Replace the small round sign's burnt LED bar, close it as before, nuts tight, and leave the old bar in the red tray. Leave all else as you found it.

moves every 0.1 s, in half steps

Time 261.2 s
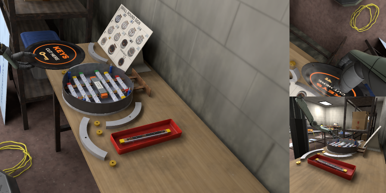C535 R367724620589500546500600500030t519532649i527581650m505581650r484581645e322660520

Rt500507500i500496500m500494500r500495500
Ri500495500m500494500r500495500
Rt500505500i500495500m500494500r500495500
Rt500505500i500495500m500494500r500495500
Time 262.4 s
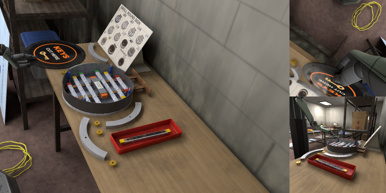C535 R367723620589498546502600501000t519546650i527565651m505566650r484565646e322659520

R500476497514498473500t507548472i499474486m501483492r501493497
R500460500513498474500t508551468i499471484m501482491r501492497
R500438500509498485500
R500420500505500493500t508551468
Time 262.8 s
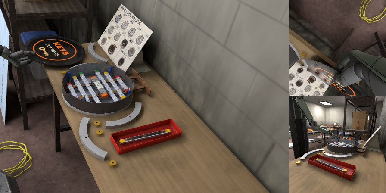C535 R367714620586479547519598509000t520549649i527565650m505564650r484563645e321661518

R500410497m501482491
R500408500
R500426500
R501450502
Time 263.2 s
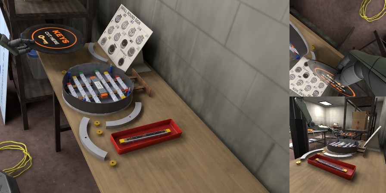C535 R367696620586479547519598509000t521549649i527565650m507564650r484562645e322663511

R502474499
hold
hold
R500498500
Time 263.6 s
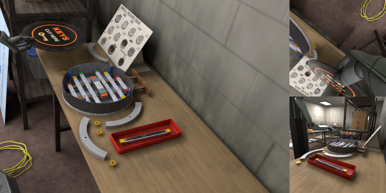C535 R367693620586479546519598509000t521549649i527565650m507564650r484562645e322664511

R502498499
R511496488
R526496472502502499500
R544494449500504500500
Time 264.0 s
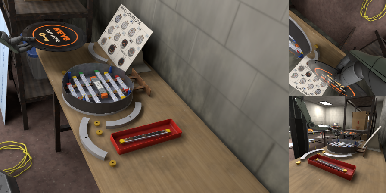C535 R369693618586479546519598509000t521549649i527565650m507564650r484562645e323665508

R559490432500504500500
R567488423499504498500
R568488422499506498500
R568490425500506500500
